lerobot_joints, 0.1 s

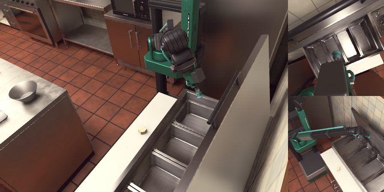R joints -35 121 254 252 21 -91 -36, 772 599 602, 17 56 -81, 97 -24 3, 40. Torso joints 596. Camera 1264 774 1121, -55 -46 -70, -56 82 -10
{"j1.pos": -35.4, "j2.pos": 120.8, "j3.pos": 254.1, "j4.pos": 251.5, "j5.pos": 21.3, "j6.pos": -91.1, "j7.pos": -35.5, "grip.pos": 100, "t1.pos": 596.2}

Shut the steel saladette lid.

{"j1.pos": -36.5, "j2.pos": 121.9, "j3.pos": 277.1, "j4.pos": 274.6, "j5.pos": 23.7, "j6.pos": -91.7, "j7.pos": -35.5, "grip.pos": 100, "t1.pos": 596.2}
